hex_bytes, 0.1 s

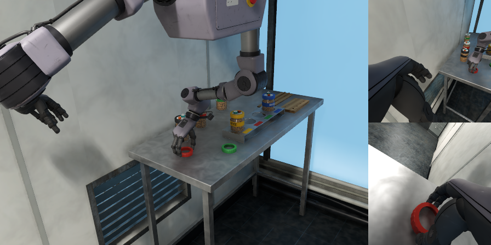R -37 667 1249, 0 100 0, -78 0 -62, 59, tips 15 11 124, 24 84 125, 5 85 125, -11 40 64, -27 38 58. L -409 365 913, 49 87 9, 16 2 -99, 87, tips 15 4 124, 25 -97 126, 5 -98 126, -15 -98 121, -38 -95 107. Base. Camera 687, -3 39 92, 100 7 0

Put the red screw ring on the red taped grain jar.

7E97B475B7FF7FE7D58D68008008008007F17FA8007F07FE7FF8017EA80080080080080080080080080017A800800800800800800800800800800800800800800800800800800
